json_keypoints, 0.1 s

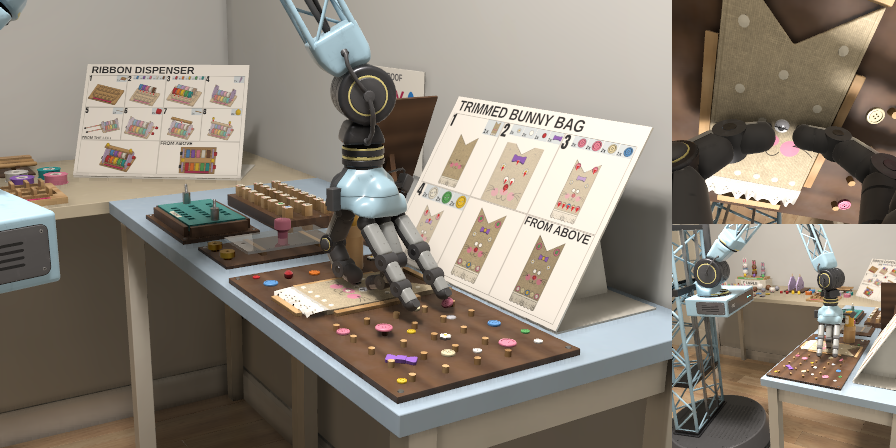R 625 -127 19, 0 -2 -100, 1 -100 2, 14, tips 0 -20 158, 30 125 157, 0 18 160, -30 122 160. Base. Camera -202 -1001 426, 64 72 -26, 75 -66 0
{"arm": {"points": [624.9, -124.9, 138.6, 625.0, -109.8, 18.3, 625.5, -143.8, 18.9], "thumb": [0.0, -19.7, 157.7], "index": [30.3, 124.8, 156.9], "middle": [0.0, 17.6, 160.2], "ring": [-30.3, 121.8, 159.6]}, "base": [0.0, 0.0, 0.000]}

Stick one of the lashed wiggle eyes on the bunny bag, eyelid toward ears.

{"arm": {"points": [626.9, -133.5, 141.2, 626.7, -125.1, 20.2, 627.1, -159.2, 22.7], "thumb": [0.0, -19.9, 157.7], "index": [30.3, 125.1, 156.8], "middle": [0.0, 18.1, 160.2], "ring": [-30.3, 125.2, 156.3]}, "base": [-0.2, 0.0, 0.000]}
